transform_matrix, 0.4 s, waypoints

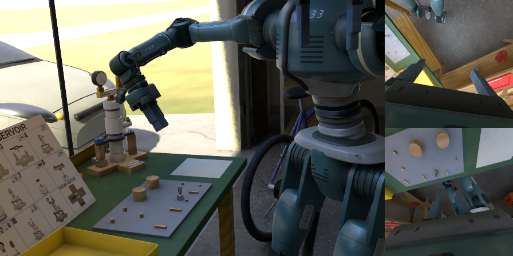R 367 -310 212, -32 40 -86, -77 -64 -1, 31. L 300 292 482, 0 0 -100, 0 100 0, 110. Base. Camera 932 961 579, -45 -85 -26, -88 48 -6
right matrix: 0.550 -0.770 -0.324 0.367 -0.658 -0.638 0.400 -0.310 -0.515 -0.007 -0.857 0.212; gripper: 0.031
left matrix: -1.000 -0.002 0.001 0.300 -0.002 1.000 -0.001 0.292 -0.001 -0.001 -1.000 0.482; gripper: 0.110
base: 0.000 0.000 0.000

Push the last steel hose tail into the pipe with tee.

right matrix: 0.439 -0.814 -0.380 0.370 -0.605 -0.580 0.545 -0.227 -0.664 -0.010 -0.747 0.075
